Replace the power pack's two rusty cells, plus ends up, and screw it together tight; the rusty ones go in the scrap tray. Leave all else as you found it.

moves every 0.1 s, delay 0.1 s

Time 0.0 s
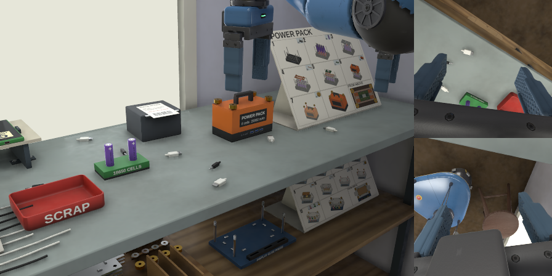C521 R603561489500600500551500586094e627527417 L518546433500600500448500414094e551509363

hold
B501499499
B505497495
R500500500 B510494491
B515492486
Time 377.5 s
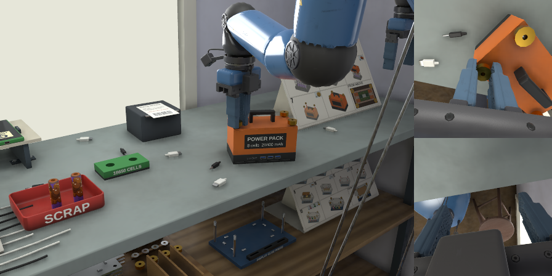C521 R635561546500600500579500561094e631527470 L518582480500600500584500555020e542528403

hold
hold
L501501499500500500511
hold
hold
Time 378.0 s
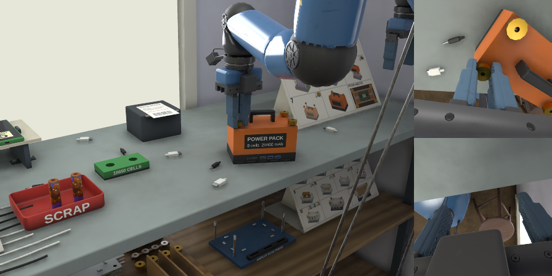C521 R635561546500600500579500561094e631527470 L518582480500600500586500551020e542528403

hold
hold
hold
L500499500500487500500
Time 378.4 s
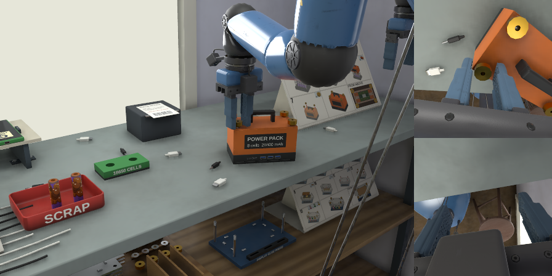C521 R635561546500600500579500561094e631527470 L518582479500600500586500551031e542528403

L500499500500463500500
L500500500500447500500
L500500500500443500500
L500500500500442500500
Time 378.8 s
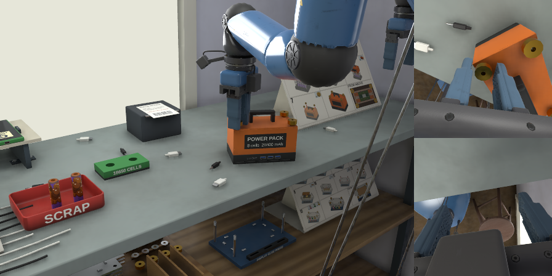C521 R635561546500600500579500561094e631527470 L518582479500600500532500595031e542528403

L500499500500442500500
L500500500500442500500
L500500500500442500500
L500500500500442500500
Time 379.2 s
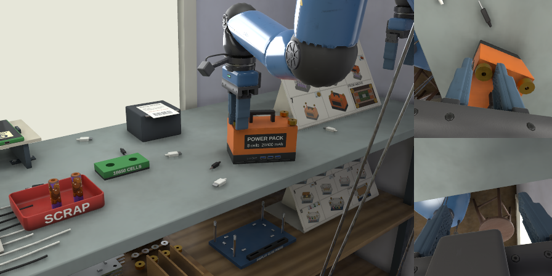C521 R635561546500600500579500561094e631527470 L518582479500600500446500584031e542528403

L500499500500442500500
L500500500500442500500
L500500500500442500500
L500500500500442500500
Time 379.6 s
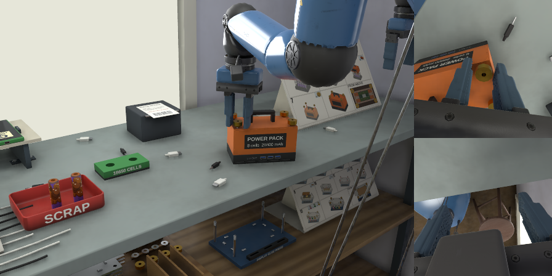C521 R635561546500600500579500561094e631527470 L518582479500600500401500511031e542528403

L500499500500442500500
L500500500500442500500
L500500500500441500500
L500500500500442500500
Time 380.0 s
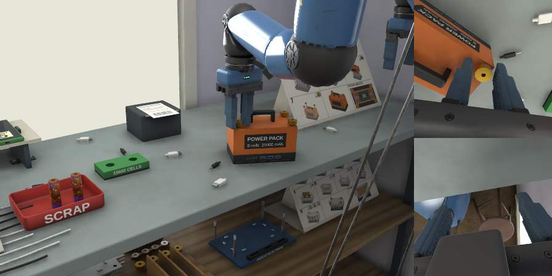C521 R635561546500600500579500561094e631527470 L518582480500600500430500429031e542528403

L500499500500442500500
L500499499500442500500
L500500499501442500500
L500500500501442500500
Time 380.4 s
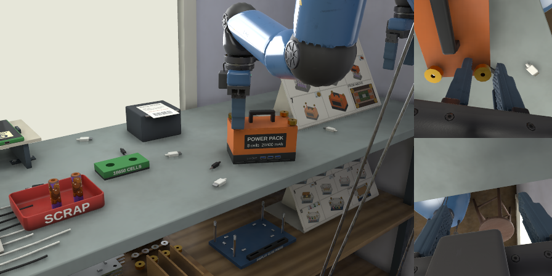C521 R635561546500600500579500561094e631527470 L518582479500600500512500401031e542528403

L500500500500442500500
L500500500500442500500
L500500500500442500500
L500500500500442500500
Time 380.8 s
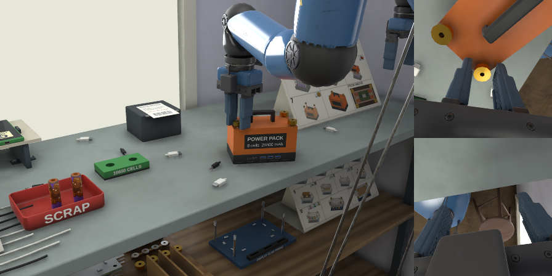C521 R635561546500600500579500561094e631527470 L518582479500600500585500447031e542528403

L500500500500441500500
L500499500500455500500
L500499500500479500500
hold
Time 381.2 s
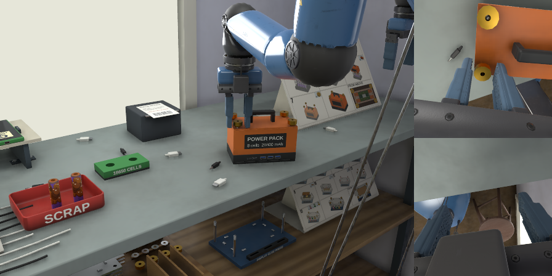C521 R635561546500600500579500561094e631527470 L518582479500600500600500508031e542528403

hold
L500500500500501500482
hold
hold
